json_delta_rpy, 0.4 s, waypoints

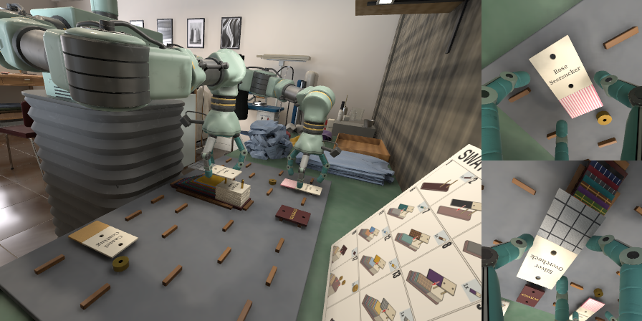R 413 4 109, -1 -1 -100, 0 100 -1, 74, tips 0 -48 146, 37 22 146, -37 22 147. L 606 218 50, 0 0 -100, 0 -100 0, 92, tips 0 54 147, 46 -27 147, -47 -27 147. Base. Camera 693 -481 330, -39 86 -34, 90 44 8

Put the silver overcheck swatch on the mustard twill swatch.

{"right": {"position": {"x": 20.0, "y": 22.0, "z": -11.2}, "rotation": {"roll": 0.2, "pitch": -0.4, "yaw": 0.0}, "grip": 0.41, "thumb": {"thumb_x": 0.0, "thumb_y": 6.7, "thumb_z": -0.8}, "index": {"index_x": -0.3, "index_y": -3.8, "index_z": -0.1}, "middle": {"middle_x": 1.5, "middle_y": -5.1, "middle_z": -0.2}}, "left": {"position": {"x": -0.1, "y": 0.0, "z": 0.2}, "rotation": {"roll": 0.1, "pitch": 0.0, "yaw": 0.0}, "thumb": {"thumb_x": 0.0, "thumb_y": 0.5, "thumb_z": 0.1}, "index": {"index_x": 0.3, "index_y": -0.2, "index_z": 0.0}, "middle": {"middle_x": 0.0, "middle_y": -0.7, "middle_z": 0.1}}, "base": {"forward": 0.2, "left": 0.1, "turn_left": 0.0}}
